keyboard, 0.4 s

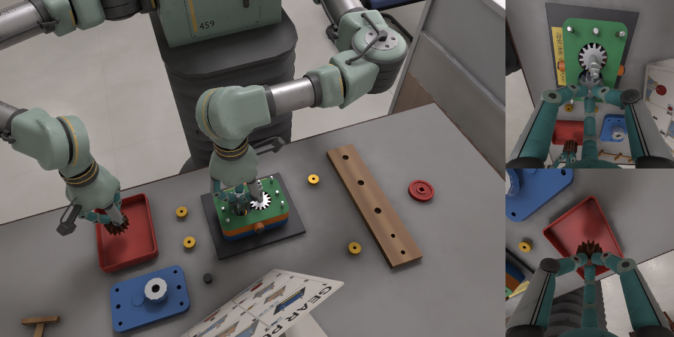R -323 673 383, 0 100 0, -74 0 67, 8, tips 0 -13 146, 11 5 146, -10 6 145. L -61 656 418, 0 100 0, 79 0 -61, 8, tips 0 13 145, 10 -6 145, -10 -6 145. Base. Camera 763, -4 80 59, 100 5 0

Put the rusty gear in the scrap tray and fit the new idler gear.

R> d2 x8 L> d2 x8
